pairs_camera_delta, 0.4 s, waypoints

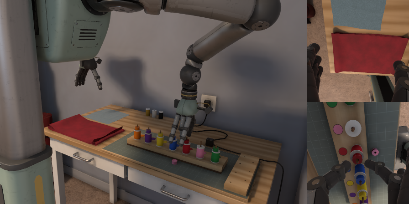R 128 126 956, -2 97 26, -55 20 -81, 24, tips 0 -22 145, 23 89 140, 0 20 147, -23 82 144. L -335 -91 1298, -3 96 28, 85 18 -50, 126, tips 0 76 145, 23 -74 147, 0 -74 147, -23 -74 147. Base. Camera 501, 3 -96 -28

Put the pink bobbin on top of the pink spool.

R: position x=-13 y=-11 z=-15 rotation rx=-0.3 ry=+16.1 rz=+5.2 grip=+7 thumb thumb_x=+0 thumb_y=-4 thumb_z=+0 index index_x=+0 index_y=+13 index_z=-10 middle middle_x=+0 middle_y=+4 middle_z=+0 ring ring_x=+0 ring_y=+20 ring_z=-14 | L: position x=+0 y=+0 z=+0 | base forward=+1 left=+0 turn_left=+0.0
